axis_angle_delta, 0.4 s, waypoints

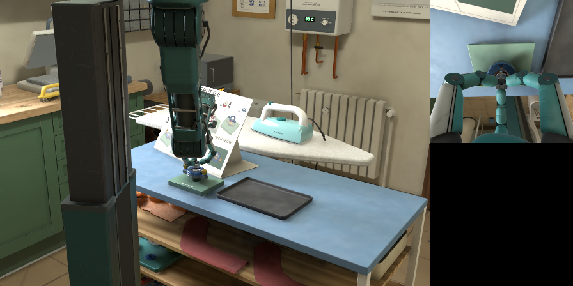R 35 462 78, 0 0 -100, 47 -88 0, 19, tips 0 -17 136, 16 9 136, -16 9 136. Base. Camera 307 -1081 691, -13 94 -32, 99 14 1

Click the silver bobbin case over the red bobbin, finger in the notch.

position: 0.0 0.0 -0.5; rotation: -0.02 0.00 1.00 0.5; gripper: 0.4; thumb: 0.0 0.5 -0.3; index: -0.8 -0.5 -0.6; middle: 0.8 -0.6 -0.7
base: 0.0 0.0 0.0
